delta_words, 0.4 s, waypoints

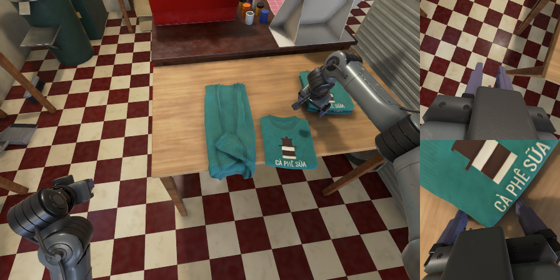R 432 645 574, 32 91 27, 64 0 -77, 94. L -370 564 195, -23 82 53, 94 5 33, 28. Base. Head -25 58. Camera 1446, 0 85 53, 100 0 0

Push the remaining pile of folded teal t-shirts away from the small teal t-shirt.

R right 20 away 10 tipaway 0 L down 1 tipaway 1 tipright 1 open 1 B500500500 E498500
